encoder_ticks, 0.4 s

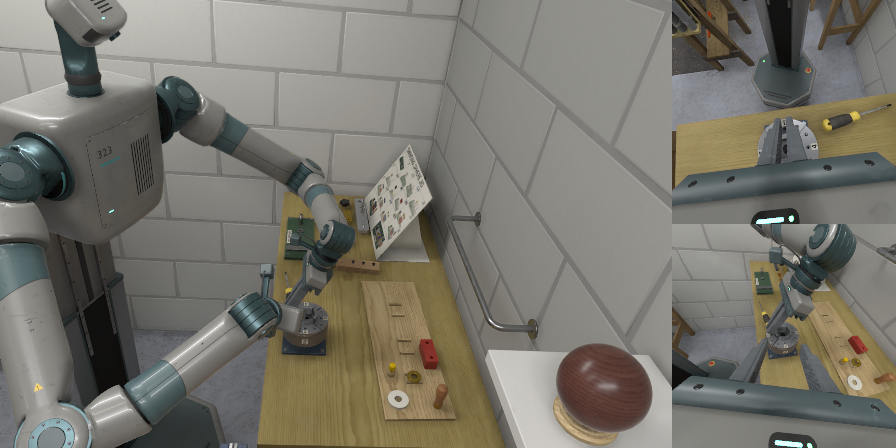R joints 45 34 -57 113 -95 62 -35, 501 29 247, -7 78 -62, 100 9 0, 60. L joints 45 37 -62 105 81 -100 83, 443 169 120, -40 -16 -90, -38 92 0, 9. Torso joints 917. Camera 843 -751 1043, -25 80 -54, 93 35 8
2563,2432,1395,3334,966,2754,1654,60,2560,2474,1345,3241,2972,911,2989,9,917

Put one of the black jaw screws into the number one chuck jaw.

2563,2430,1395,3335,964,2754,1656,60,2559,2474,1344,3239,2971,913,2986,0,917
